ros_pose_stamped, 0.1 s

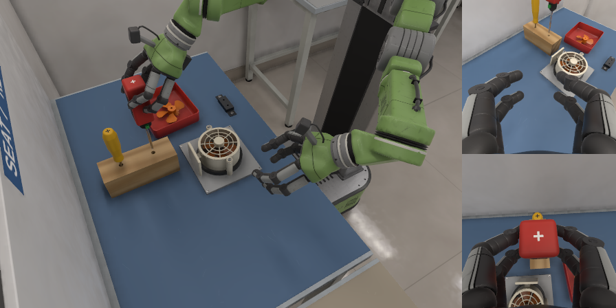R 738 87 260, 69 -4 -73, -4 -100 1, 35, tips 19 -26 145, 18 25 145, -18 25 146, -18 -26 146. L 559 337 200, 54 -58 -61, -73 -68 0, 49, tips 19 33 147, 18 -32 146, -18 -32 146, -18 33 147. Base. Camera 818 650 747, -30 -54 -79, -88 48 1
right_pose: {position: {x: 0.7383, y: 0.0868, z: 0.2595}, orientation: {x: 0.929, y: -0.016, z: 0.369, w: 0.012}}
right_gripper: {position: 0.0348}
right_thumb: {thumb_x: 0.0188, thumb_y: -0.0260, thumb_z: 0.1455}
right_index: {index_x: 0.0184, index_y: 0.0248, index_z: 0.1455}
right_middle: {middle_x: -0.0184, middle_y: 0.0254, middle_z: 0.1456}
right_ring: {ring_x: -0.0184, ring_y: -0.0257, ring_z: 0.1457}
left_pose: {position: {x: 0.5594, y: 0.3372, z: 0.1999}, orientation: {x: 0.825, y: -0.357, z: 0.403, w: 0.175}}
left_gripper: {position: 0.0491}
left_thumb: {thumb_x: 0.0186, thumb_y: 0.0328, thumb_z: 0.1466}
left_index: {index_x: 0.0184, index_y: -0.0323, index_z: 0.1463}
left_middle: {middle_x: -0.0184, middle_y: -0.0322, middle_z: 0.1462}
left_ring: {ring_x: -0.0184, ring_y: 0.0326, ring_z: 0.1465}
base: {forward: 0.0000, left: 0.0000, turn_left: 0.000}

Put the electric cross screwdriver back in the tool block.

right_pose: {position: {x: 0.7382, y: 0.0854, z: 0.2516}, orientation: {x: 0.929, y: -0.016, z: 0.369, w: 0.012}}
right_gripper: {position: 0.0196}
right_thumb: {thumb_x: 0.0183, thumb_y: 0.0022, thumb_z: 0.1344}
right_index: {index_x: 0.0194, index_y: -0.0166, index_z: 0.1236}
right_middle: {middle_x: -0.0174, middle_y: -0.0170, middle_z: 0.1217}
right_ring: {ring_x: -0.0164, ring_y: 0.0153, ring_z: 0.1267}
left_pose: {position: {x: 0.5592, y: 0.3370, z: 0.2001}, orientation: {x: 0.825, y: -0.357, z: 0.403, w: 0.175}}
left_gripper: {position: 0.0498}
left_thumb: {thumb_x: 0.0186, thumb_y: 0.0329, thumb_z: 0.1466}
left_index: {index_x: 0.0184, index_y: -0.0326, index_z: 0.1463}
left_middle: {middle_x: -0.0184, middle_y: -0.0325, middle_z: 0.1462}
left_ring: {ring_x: -0.0184, ring_y: 0.0323, ring_z: 0.1463}
base: {forward: -0.0002, left: -0.0001, turn_left: 0.000}
